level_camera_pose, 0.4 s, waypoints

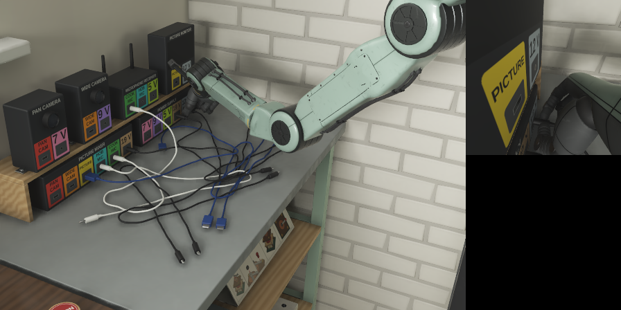R -111 688 1605, -43 85 29, 55 0 83, 0, tips 20 42 129, 26 66 132, 8 54 76, -14 51 67. Base. Camera 707, 1 46 89, 100 -2 0
R472672651457585529555500583000t500500500i500500500m500500500r500500500 B500500500

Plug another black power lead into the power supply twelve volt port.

R473672651457585529555500583001t500498500i499502500r500500501
